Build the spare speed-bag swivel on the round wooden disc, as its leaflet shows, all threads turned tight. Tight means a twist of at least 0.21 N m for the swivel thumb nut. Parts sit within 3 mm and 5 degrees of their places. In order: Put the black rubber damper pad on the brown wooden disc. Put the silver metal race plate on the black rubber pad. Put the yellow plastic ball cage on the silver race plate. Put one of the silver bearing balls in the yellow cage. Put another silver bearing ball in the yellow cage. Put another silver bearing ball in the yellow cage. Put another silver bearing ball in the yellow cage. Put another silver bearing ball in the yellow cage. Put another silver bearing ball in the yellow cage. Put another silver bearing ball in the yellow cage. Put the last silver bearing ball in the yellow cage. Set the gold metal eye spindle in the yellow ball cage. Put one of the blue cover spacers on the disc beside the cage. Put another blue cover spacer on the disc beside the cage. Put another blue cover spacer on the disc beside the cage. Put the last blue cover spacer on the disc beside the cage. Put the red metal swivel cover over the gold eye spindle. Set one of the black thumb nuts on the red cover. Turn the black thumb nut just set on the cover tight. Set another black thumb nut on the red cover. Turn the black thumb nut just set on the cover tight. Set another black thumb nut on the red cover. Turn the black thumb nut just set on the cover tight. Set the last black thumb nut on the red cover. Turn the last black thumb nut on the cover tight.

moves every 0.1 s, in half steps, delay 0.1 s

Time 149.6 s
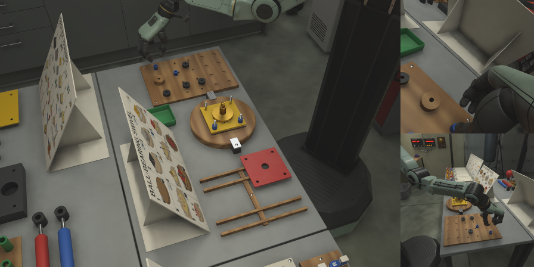C548 R449748579500600499411500455028t520533648i531580650m508579650r486548580e552682566

R496538505502500501500
hold
hold
hold
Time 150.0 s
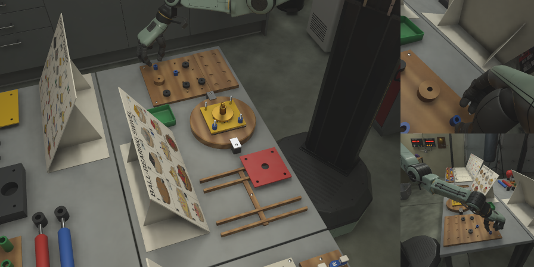C548 R448754581500600500411500455028t520533648i531580650m508579650r486548580e551680567

hold
hold
R503514497
R506528496
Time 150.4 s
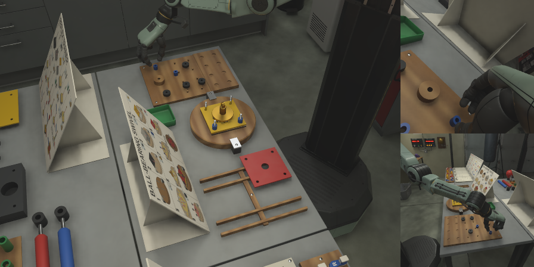C548 R448755581500600500411500455028t520533648i531580650m508579650r486548580e551680567

R505534498
R500530500
R500518500
hold
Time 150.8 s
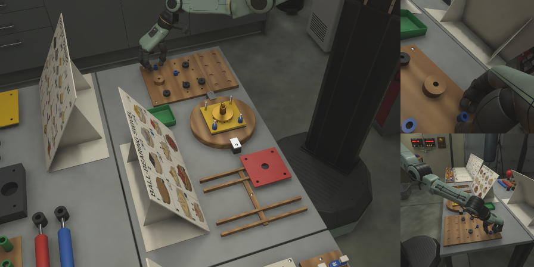C548 R449762580500600500411500455028t520533648i531580650m508579650r486548580e549678568

hold
hold
Rt500501500i500498500m500499500
Rt500504500i500495500m500495500
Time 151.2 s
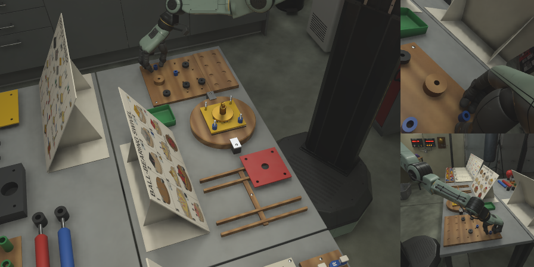C548 R449762580500600500411500455028t520533648i531580650m508579650r486548580e549678568

hold
Rt499504500i500495500m500495500
Rt499503500i500495500m500495500
Rt500503500i500495500m500495500
